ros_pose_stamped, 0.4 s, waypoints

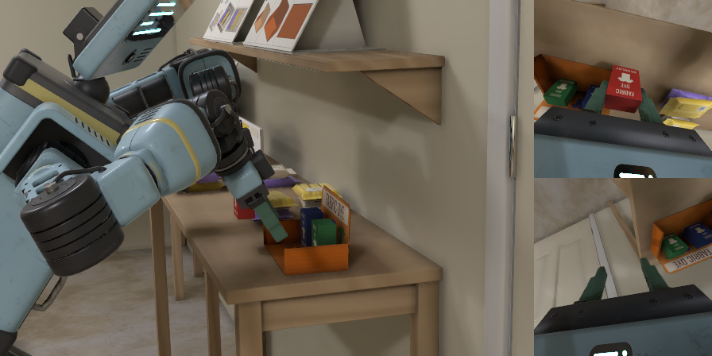R 414 -333 129, 52 15 -84, 5 98 21, 60. L 432 -1 113, 26 -1 -97, 3 100 0, 49. Base. Camera 116 -1609 461, 22 96 -20, 97 -23 -3
right_pose: {position: {x: 0.4138, y: -0.3328, z: 0.1289}, orientation: {x: 0.050, y: 0.958, z: 0.094, w: 0.266}}
right_gripper: {position: 0.0600}
left_pose: {position: {x: 0.4318, y: -0.0005, z: 0.1133}, orientation: {x: 0.017, y: 0.991, z: -0.001, w: 0.130}}
left_gripper: {position: 0.0492}
base: {forward: 0.0000, left: 0.0000, turn_left: 0.000}

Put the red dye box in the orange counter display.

right_pose: {position: {x: 0.4137, y: -0.3328, z: 0.1292}, orientation: {x: 0.050, y: 0.958, z: 0.095, w: 0.267}}
left_pose: {position: {x: 0.4869, y: -0.1124, z: 0.1152}, orientation: {x: 0.020, y: 0.991, z: -0.005, w: 0.133}}
left_gripper: {position: 0.0434}
